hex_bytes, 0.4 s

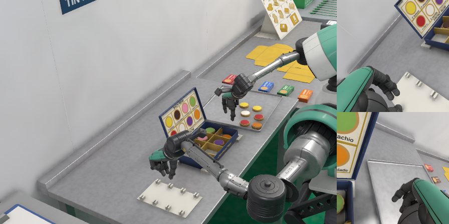R 192 1023 1708, -1 100 0, -31 0 95, 34, tips 14 13 124, 15 81 125, 6 43 74, -10 40 66, -21 40 59. L -69 959 1232, 0 100 1, 60 1 -80, 14, tips 15 -32 124, 23 -62 126, 7 -61 125, -10 -40 66, -21 -39 59. Base. Camera 1089, -4 50 86, 100 7 0

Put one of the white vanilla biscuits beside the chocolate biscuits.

3E4A3086F7E77FE7FDA348008008008008008008008008008008008007F67F3805800800800800800800DA7800800800800800800800800800800800800800800800800800800
